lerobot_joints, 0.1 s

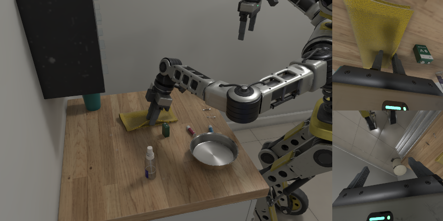R joints 116 12 -81 95 -63 101 -92, 341 16 1117, 0 0 -100, 0 100 0, 110. L joints 75 66 -77 88 -115 83 -107, 508 451 895, 22 26 -94, -76 65 0, 26. Torso joints 376. Camera 34 1122 1518, 42 -69 -58, -85 -53 1
{"right_j1.pos": 116.1, "right_j2.pos": 12.0, "right_j3.pos": -81.0, "right_j4.pos": 95.4, "right_j5.pos": -62.7, "right_j6.pos": 100.8, "right_j7.pos": -91.9, "right_grip.pos": 100, "left_j1.pos": 75.2, "left_j2.pos": 65.5, "left_j3.pos": -77.1, "left_j4.pos": 88.0, "left_j5.pos": -115.3, "left_j6.pos": 83.1, "left_j7.pos": -107.4, "left_grip.pos": 23, "t1.pos": 375.5}

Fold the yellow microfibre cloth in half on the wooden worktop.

{"right_j1.pos": 116.1, "right_j2.pos": 12.0, "right_j3.pos": -81.0, "right_j4.pos": 95.4, "right_j5.pos": -62.7, "right_j6.pos": 100.8, "right_j7.pos": -91.9, "right_grip.pos": 100, "left_j1.pos": 75.4, "left_j2.pos": 65.5, "left_j3.pos": -77.0, "left_j4.pos": 88.0, "left_j5.pos": -115.2, "left_j6.pos": 83.4, "left_j7.pos": -107.5, "left_grip.pos": 23, "t1.pos": 375.5}
